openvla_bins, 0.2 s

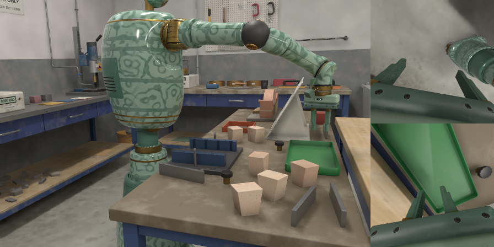R 493 14 1169, 3 98 19, -79 -9 61, 34. L -113 -169 1952, 4 98 19, 4 19 -98, 110. Base. Camera 368, -3 -98 -19

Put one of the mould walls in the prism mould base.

128 128 128 128 128 128 79 128 128 128 128 128 128 255 150 124 147
